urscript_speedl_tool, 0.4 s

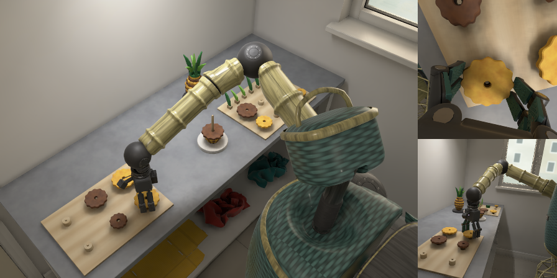R -231 1173 807, 0 100 -2, -19 1 98, 89. Base. Camera 1997, 0 73 68, 100 1 0

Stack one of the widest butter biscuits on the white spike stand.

speedl(in_tool([-0.049, 0.042, -0.110, 0.00, 0.00, 0.02]), a=5)
rq_move(60)
set_base([0.000, 0.000, 0.000])
